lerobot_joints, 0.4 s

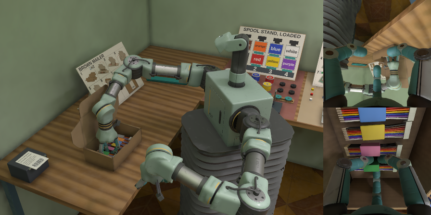R joints 100 23 -114 84 -103 85 104, 558 -126 820, 0 0 -100, -31 95 0, 22, tips 0 -17 144, 12 3 145, -24 12 147. L joints 93 64 -80 110 -87 91 49, 436 222 970, -1 -57 -82, 87 40 -29, 45, tips 0 31 133, 27 -15 132, -26 -15 133. Torso joints 265. Base. Camera 607 1079 1817, -20 -82 -54, -97 25 -1
{"right_j1.pos": 100.3, "right_j2.pos": 23.0, "right_j3.pos": -113.8, "right_j4.pos": 83.8, "right_j5.pos": -102.6, "right_j6.pos": 84.9, "right_j7.pos": 104.0, "right_grip.pos": 15, "right_thumb_x.pos": 0.0, "right_thumb_y.pos": -17.2, "right_thumb_z.pos": 143.9, "right_index_x.pos": 11.6, "right_index_y.pos": 3.1, "right_index_z.pos": 145.0, "right_middle_x.pos": -24.1, "right_middle_y.pos": 12.2, "right_middle_z.pos": 146.7, "left_j1.pos": 93.1, "left_j2.pos": 64.4, "left_j3.pos": -79.5, "left_j4.pos": 110.2, "left_j5.pos": -87.0, "left_j6.pos": 91.0, "left_j7.pos": 48.7, "left_grip.pos": 32, "left_thumb_x.pos": 0.0, "left_thumb_y.pos": 30.5, "left_thumb_z.pos": 132.9, "left_index_x.pos": 26.6, "left_index_y.pos": -15.1, "left_index_z.pos": 132.3, "left_middle_x.pos": -26.3, "left_middle_y.pos": -15.0, "left_middle_z.pos": 132.5, "t1.pos": 265.3, "forward.pos": 0.0, "left.pos": 0.0, "turn_left.pos": 0.0}

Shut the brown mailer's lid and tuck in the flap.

{"right_j1.pos": 100.3, "right_j2.pos": 22.8, "right_j3.pos": -113.8, "right_j4.pos": 83.6, "right_j5.pos": -102.6, "right_j6.pos": 85.0, "right_j7.pos": 104.0, "right_grip.pos": 29, "right_thumb_x.pos": 0.0, "right_thumb_y.pos": -26.5, "right_thumb_z.pos": 146.1, "right_index_x.pos": 24.2, "right_index_y.pos": 13.0, "right_index_z.pos": 145.8, "right_middle_x.pos": -25.6, "right_middle_y.pos": 14.7, "right_middle_z.pos": 146.4, "left_j1.pos": 93.1, "left_j2.pos": 64.4, "left_j3.pos": -79.5, "left_j4.pos": 110.2, "left_j5.pos": -87.0, "left_j6.pos": 91.0, "left_j7.pos": 48.6, "left_grip.pos": 32, "left_thumb_x.pos": 0.0, "left_thumb_y.pos": 31.3, "left_thumb_z.pos": 133.0, "left_index_x.pos": 26.4, "left_index_y.pos": -14.9, "left_index_z.pos": 132.2, "left_middle_x.pos": -26.9, "left_middle_y.pos": -15.2, "left_middle_z.pos": 132.0, "t1.pos": 265.3, "forward.pos": 0.0, "left.pos": 0.0, "turn_left.pos": 0.0}
